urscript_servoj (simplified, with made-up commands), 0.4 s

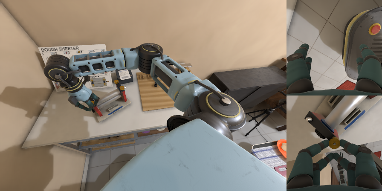R joints 90 22 -87 90 -90 94 28, 474 -42 948, -1 0 -100, -76 -65 1, 18, tips 19 -17 130, 19 18 130, -19 3 130, -19 -7 130. L joints -14 22 -45 43 -163 18 -57, 93 290 373, 0 0 -100, 0 -100 0, 112, tips 19 66 131, 19 -66 131, -19 -66 131, -19 66 131. Torso joints 661. Base. Head -44 52. Camera 107 -52 1355, 44 -44 -78, -70 -72 0
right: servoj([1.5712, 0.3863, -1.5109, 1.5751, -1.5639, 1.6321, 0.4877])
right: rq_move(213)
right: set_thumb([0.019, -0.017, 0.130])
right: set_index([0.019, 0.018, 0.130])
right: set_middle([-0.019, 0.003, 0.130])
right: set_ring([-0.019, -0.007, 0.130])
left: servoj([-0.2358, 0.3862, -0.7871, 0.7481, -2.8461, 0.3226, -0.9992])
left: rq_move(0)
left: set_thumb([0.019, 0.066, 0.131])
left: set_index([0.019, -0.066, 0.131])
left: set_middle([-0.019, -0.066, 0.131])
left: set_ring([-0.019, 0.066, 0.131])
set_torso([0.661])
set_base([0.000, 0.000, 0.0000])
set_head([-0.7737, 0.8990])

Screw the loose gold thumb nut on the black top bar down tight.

right: servoj([1.5712, 0.3817, -1.5099, 1.5647, -1.5628, 1.6332, 0.5830])
right: rq_move(247)
right: set_thumb([0.019, 0.005, 0.119])
right: set_index([0.019, -0.016, 0.111])
right: set_middle([-0.019, -0.029, 0.106])
right: set_ring([-0.019, 0.025, 0.108])
set_base([0.000, 0.000, 0.0003])
